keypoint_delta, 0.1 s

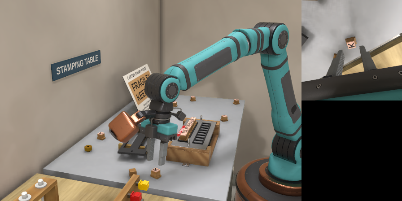R 11 464 899, -9 99 -10, 74 0 -67, 37. Camera 527, 0 29 96, 100 1 0

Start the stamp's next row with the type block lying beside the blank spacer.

R500525500500500499500500500
